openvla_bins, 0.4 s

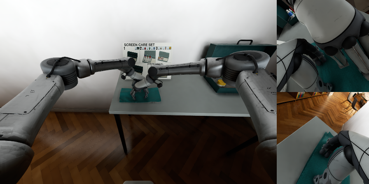R 11 39 713, 0 74 67, -100 3 -4, 56, tips 13 14 134, 25 86 135, 7 86 135, -11 44 71. L 9 -20 778, 0 74 67, -100 3 -3, 55, tips 13 -15 134, 26 -86 135, 7 -86 135, -11 -43 71. Base. Head 0 42. Camera 525, 0 -74 -67

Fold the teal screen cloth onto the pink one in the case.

128 128 129 128 128 128 115 129 133 128 128 123 128 128 123 128 128 128 128 128 128 129 128 128 128 116 129 124 128 128 132 128 128 132 128 128 128 128 128 128 128 128 128
